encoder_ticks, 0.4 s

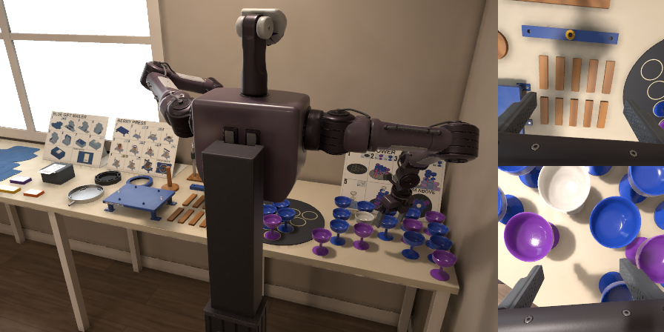R joints 89 84 -120 102 -49 0 -117, 401 -419 121, 15 15 -98, 66 -75 -1, 96. L joints 115 49 -130 85 -70 17 123, 531 353 266, 0 0 -100, 0 -100 0, 110. Torso joints 916. Base. Camera -888 -314 877, 86 30 -41, 33 -94 -1
3055,3008,687,3205,1496,2043,722,96,3355,2609,567,3018,1246,2247,3451,110,916,0,0,2048

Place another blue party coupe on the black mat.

3041,3040,701,3068,1472,2151,495,96,3355,2609,567,3017,1246,2247,3450,110,916,0,0,2048
